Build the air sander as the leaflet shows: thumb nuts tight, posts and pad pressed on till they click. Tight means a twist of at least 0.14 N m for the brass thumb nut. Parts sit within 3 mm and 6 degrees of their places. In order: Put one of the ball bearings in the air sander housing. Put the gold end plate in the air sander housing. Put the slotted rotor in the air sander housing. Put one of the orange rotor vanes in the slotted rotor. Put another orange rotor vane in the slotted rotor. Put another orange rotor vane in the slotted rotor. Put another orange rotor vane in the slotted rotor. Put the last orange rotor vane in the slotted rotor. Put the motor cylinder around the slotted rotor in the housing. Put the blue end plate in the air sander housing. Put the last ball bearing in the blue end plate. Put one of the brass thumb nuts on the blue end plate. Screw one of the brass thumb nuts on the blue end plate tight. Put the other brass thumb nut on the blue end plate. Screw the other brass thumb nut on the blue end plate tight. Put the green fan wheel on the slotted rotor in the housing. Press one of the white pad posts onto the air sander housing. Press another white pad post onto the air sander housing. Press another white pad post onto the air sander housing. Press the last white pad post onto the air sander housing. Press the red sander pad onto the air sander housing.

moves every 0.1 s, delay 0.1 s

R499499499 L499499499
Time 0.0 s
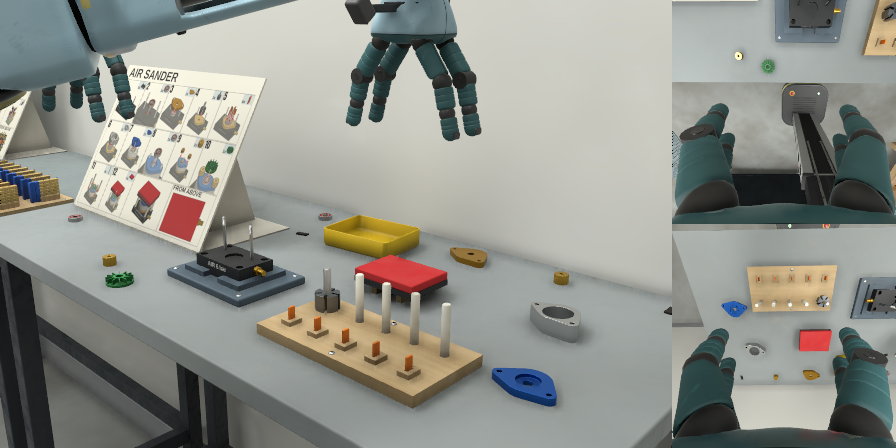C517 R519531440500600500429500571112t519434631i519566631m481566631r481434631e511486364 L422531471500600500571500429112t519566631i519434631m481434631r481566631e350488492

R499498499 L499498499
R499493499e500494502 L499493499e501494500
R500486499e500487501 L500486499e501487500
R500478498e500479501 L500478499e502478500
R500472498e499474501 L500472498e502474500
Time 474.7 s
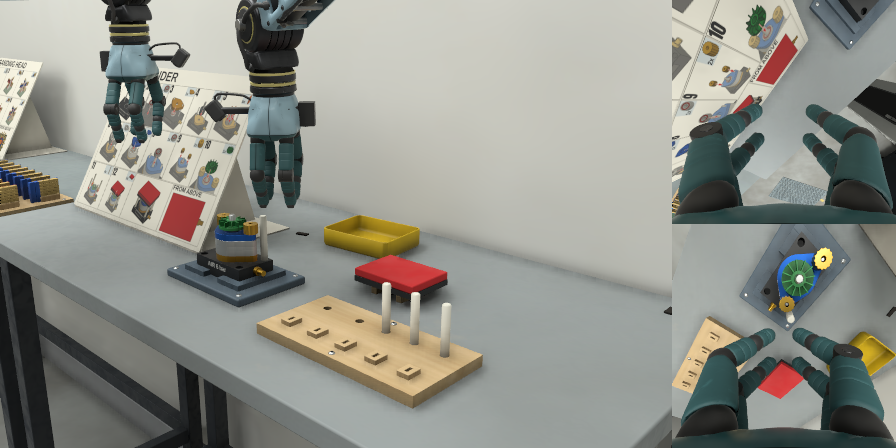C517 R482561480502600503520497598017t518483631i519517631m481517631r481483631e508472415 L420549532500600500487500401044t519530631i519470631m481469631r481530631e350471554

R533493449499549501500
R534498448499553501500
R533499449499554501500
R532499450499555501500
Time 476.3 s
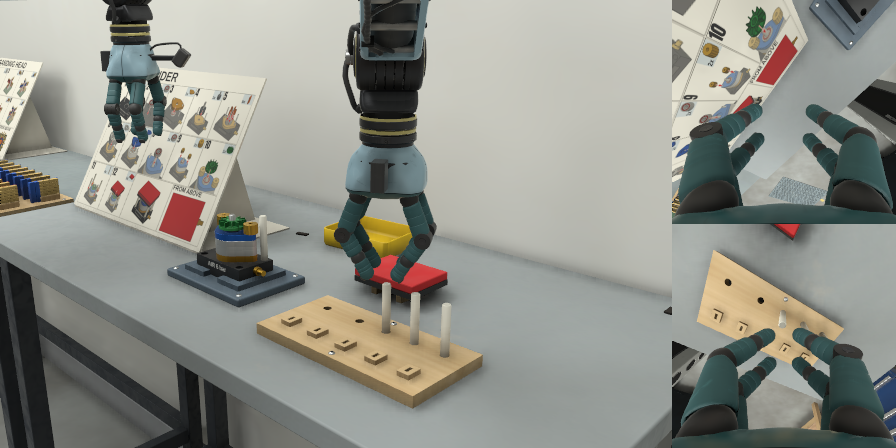C517 R512570434500600500597500474017t518483631i519517631m481517631r481483631e503470373 L420549532500600500487500401044t519530631i519470631m481469631r481530631e350471554

hold
hold
hold
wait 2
R498500500
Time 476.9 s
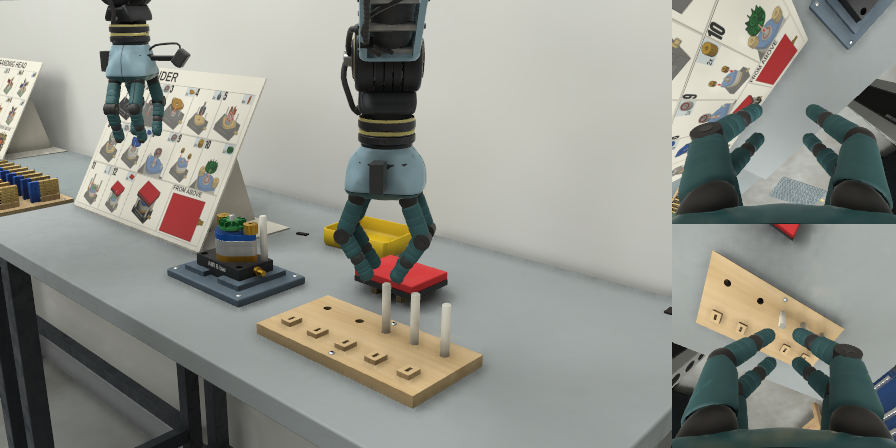C517 R512570435500600500597500474017t518483631i519517631m481517631r481483631e503470373 L420549532500600500487500401044t519530631i519470631m481469631r481530631e350471554

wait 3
R499499500
hold
hold
R499505500
R499512501
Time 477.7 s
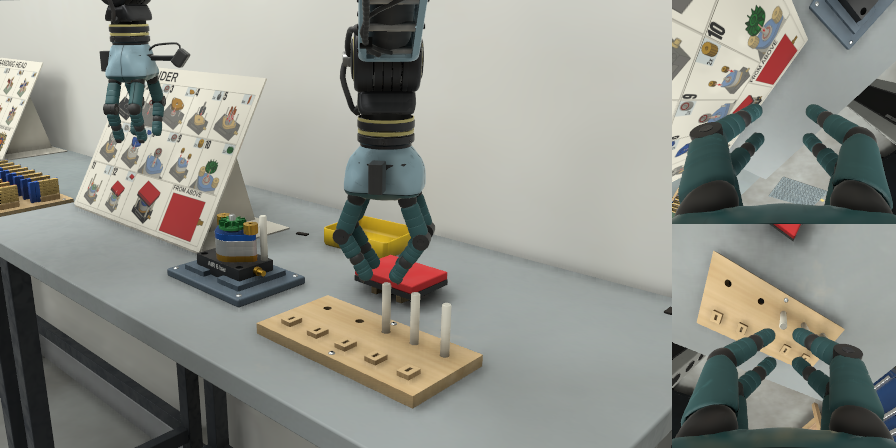C517 R512570435500600500597500474017t518483631i519517631m481517631r481483631e503470373 L420549532500600500487500401044t519530631i519470631m481469631r481530631e350471554

R499517501
R499519500
R499516500501500500500
R498512499
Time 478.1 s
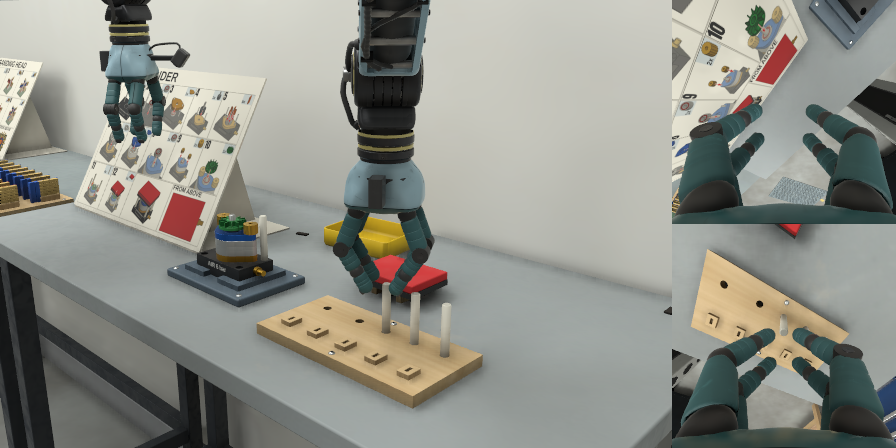C517 R512575435500600500597500474017t518483631i519517631m481517631r481483631e504473376 L420549532500600500487500401044t519530631i519470631m481469631r481530631e350471554

hold
R499503499
hold
Rt500505500i500495500m500496500r500505500
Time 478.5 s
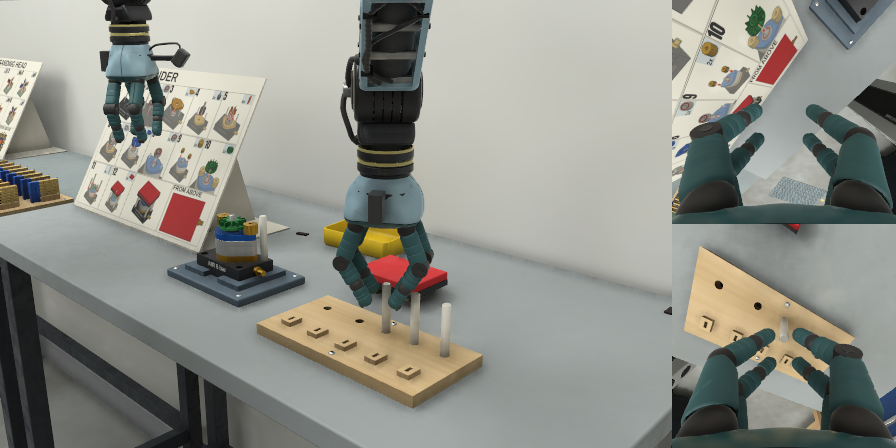C517 R512578435500600500597500474017t518483631i519517631m481517631r481483631e504473377 L420549532500600500487500401044t519530631i519470631m481469631r481530631e350471554

hold
Rt500505500i500495500m500496500r500505500
Rt500505500i500495500m500496500r500505500
Rt500503500i500495500m500496500r500505500
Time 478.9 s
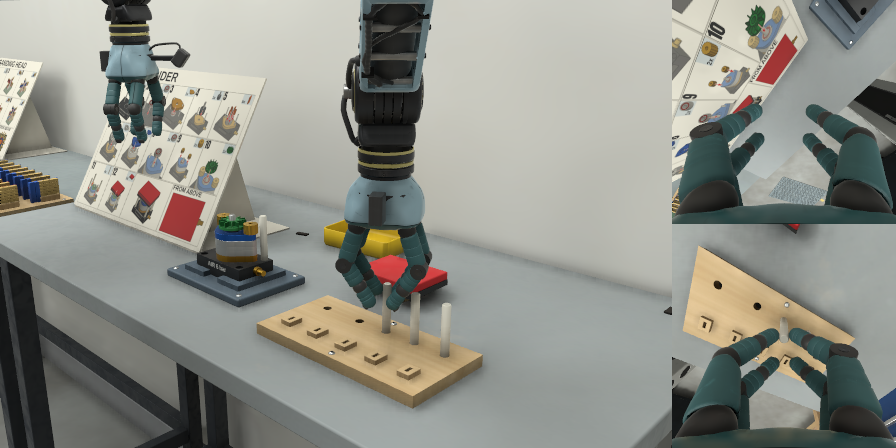C517 R512578435500600500597500474008t518488631i519513631m481513631r481488631e504473377 L420549532500600500487500401044t519530631i519470631m481469631r481530631e350471554

Rt500500499i500499500m500496501r500505500
Rt500499499i500500499m500496500r500505500
Rm500495500r500504500
Ri500497499m500497500r500501500
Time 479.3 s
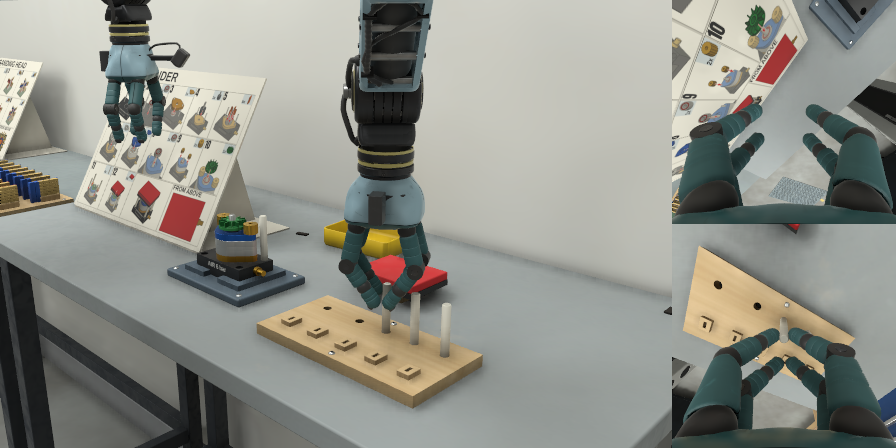C517 R512578435500600500597500474008t518488631i519512632m481509631r481493631e504473377 L420549532500600500487500401044t519530631i519470631m481469631r481530631e350471554

Rt500504498i500492497m500495497r500505497
Rt500508497i500487495m500490495r500511494
hold
hold
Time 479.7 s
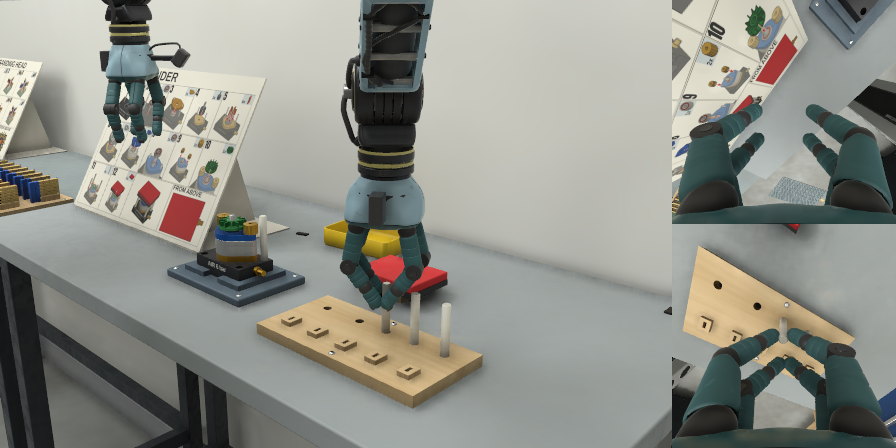C517 R512578435500600500597500474005t518489630i519510631m481507630r481495630e504473377 L420549532500600500487500401044t519530631i519470631m481469631r481530631e350471554

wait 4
Rt500503499i500494498m500495498r500505498
Rt500500499i500499500m500499500r500499500
Rt500498500i500502500m500502500r500498500
Rt500496500i500504500m500504500r500496500
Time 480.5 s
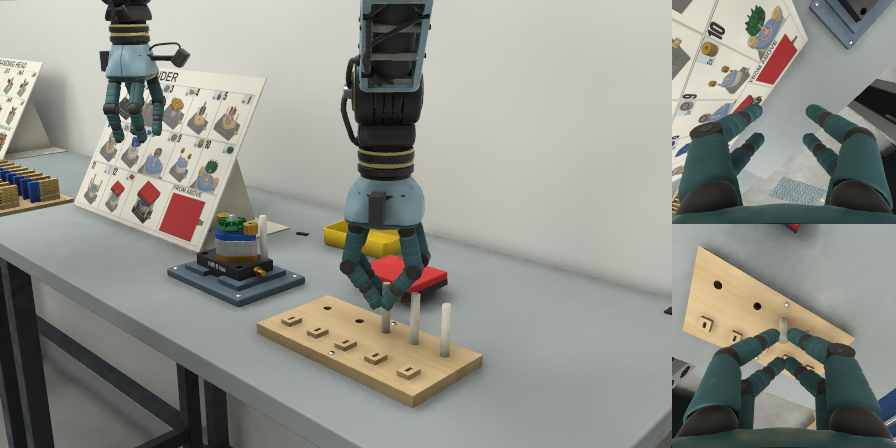C517 R512578435500600500597500474007t518488630i519511631m481507631r481494631e504473377 L420549532500600500487500401044t519530631i519470631m481469631r481530631e350471554

Rm500504500
Rm500504500r500496500
Rt500500501i500502500m500505500r500494500
Rr500494500
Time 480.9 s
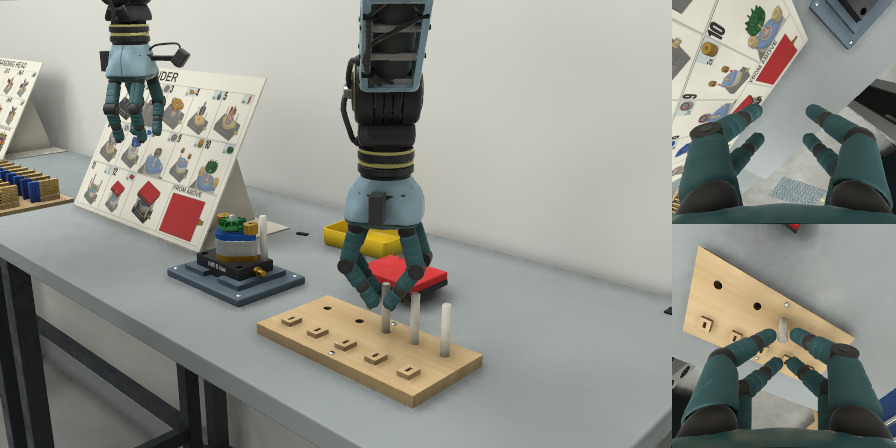C517 R512578435500600500597500474014t518485631i519514631m481512631r481490631e504473377 L420549532500600500487500401044t519530631i519470631m481469631r481530631e350471554

hold
hold
R498499499
R498499498t500499500
